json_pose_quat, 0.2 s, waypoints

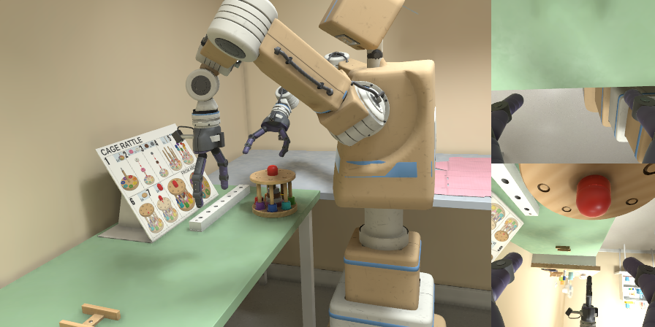R 366 -89 197, 10 79 -61, -99 10 -3, 106, tips 0 -62 146, 0 61 146. L 331 326 202, 0 0 -100, 1 -100 0, 105, tips 0 61 146, 0 -61 147. Base. Camera -120 1154 495, 39 -89 -24, -92 -39 -7
{"right": {"position": [0.366, -0.089, 0.197], "rotation": [0.336, -0.606, 0.661, 0.288], "gripper": 0.106, "thumb": [0.000, -0.062, 0.146], "index": [0.000, 0.061, 0.146]}, "left": {"position": [0.331, 0.326, 0.202], "rotation": [0.002, -1.000, -0.004, -0.001], "gripper": 0.105, "thumb": [0.000, 0.061, 0.146], "index": [0.000, -0.061, 0.147]}, "base": [0.000, 0.000, 0.000]}

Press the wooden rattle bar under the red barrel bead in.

{"right": {"position": [0.383, -0.098, 0.192], "rotation": [0.190, -0.669, 0.700, 0.162]}, "left": {"position": [0.331, 0.327, 0.201], "rotation": [0.001, -1.000, -0.004, -0.001], "gripper": 0.106}}
